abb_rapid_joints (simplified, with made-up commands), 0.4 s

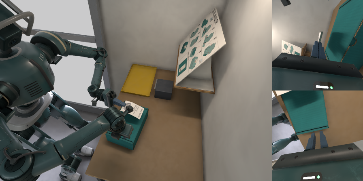R joints 88 31 -90 83 -86 78 -28, 534 -103 940, 4 21 -98, 98 -17 1, 16. L joints 49 43 -91 120 136 63 9, 492 71 943, 95 -31 -1, -1 0 -100, 0. Torso joints 384. Base. Camera 677 -464 1637, -15 68 -72, 98 21 0
T_ROB_R: MoveAbsJ [88.3,30.9,-90.3,83.2,-86.0,77.8,-28.3], v10, fine, tool0;
T_ROB_R: g_MoveTo 15.6;
T_ROB_L: MoveAbsJ [49.3,42.7,-90.6,120.3,135.6,62.8,9.3], v10, fine, tool0;
T_ROB_L: g_MoveTo 0.2;
Set_torso [384.0];
Set_base [0.0,0.0,0.0];

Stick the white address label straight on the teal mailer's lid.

T_ROB_L: MoveAbsJ [47.9,33.2,-92.1,117.5,135.2,67.2,5.5], v150, fine, tool0;
T_ROB_L: g_MoveTo 0.0;
Set_base [0.1,-0.1,0.0];
